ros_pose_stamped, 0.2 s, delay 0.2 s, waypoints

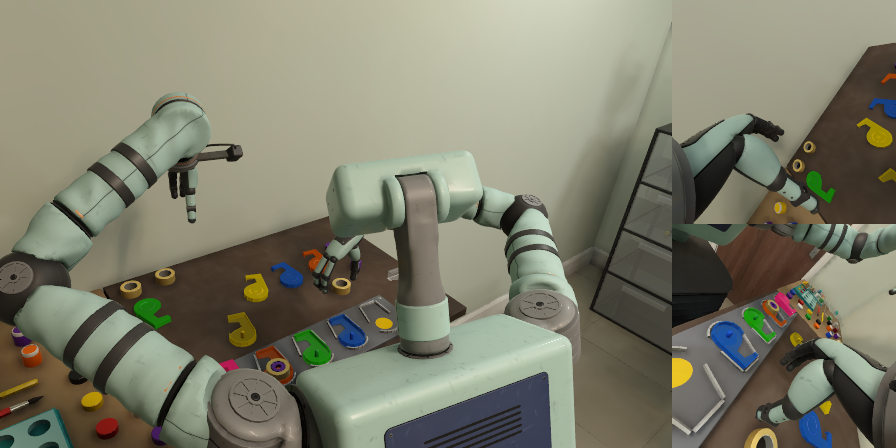R 506 -69 69, -1 0 -100, -20 98 0, 61, tips 13 2 104, 18 76 105, 4 76 105. L 577 203 253, 0 0 -100, -100 0 0, 81, tips 13 10 103, 18 -89 104, 3 -90 105. Base. Camera -262 341 689, 78 -40 -49, -43 -90 6
right_pose: {position: {x: 0.5061, y: -0.0693, z: 0.0687}, orientation: {x: 0.101, y: -0.995, z: -0.002, w: 0.005}}
right_gripper: {position: 0.0606}
right_thumb: {thumb_x: 0.0125, thumb_y: 0.0025, thumb_z: 0.1041}
right_index: {index_x: 0.0179, index_y: 0.0757, index_z: 0.1053}
right_middle: {middle_x: 0.0039, middle_y: 0.0757, middle_z: 0.1049}
left_pose: {position: {x: 0.5767, y: 0.2033, z: 0.2529}, orientation: {x: 0.707, y: -0.707, z: -0.001, w: 0.000}}
left_gripper: {position: 0.0806}
left_thumb: {thumb_x: 0.0127, thumb_y: 0.0103, thumb_z: 0.1033}
left_index: {index_x: 0.0178, index_y: -0.0891, index_z: 0.1042}
left_middle: {middle_x: 0.0034, middle_y: -0.0896, middle_z: 0.1052}
base: {forward: 0.0000, left: 0.0000, turn_left: 0.000}

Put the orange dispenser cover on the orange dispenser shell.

right_pose: {position: {x: 0.5972, y: -0.0849, z: 0.0658}, orientation: {x: 0.116, y: -0.993, z: -0.002, w: 0.001}}
right_thumb: {thumb_x: 0.0126, thumb_y: 0.0023, thumb_z: 0.1040}
right_index: {index_x: 0.0179, index_y: 0.0756, index_z: 0.1054}
right_middle: {middle_x: 0.0039, middle_y: 0.0755, middle_z: 0.1049}
left_pose: {position: {x: 0.5765, y: 0.2043, z: 0.2534}, orientation: {x: 0.707, y: -0.707, z: -0.001, w: 0.000}}
base: {forward: 0.0003, left: -0.0002, turn_left: 0.000}
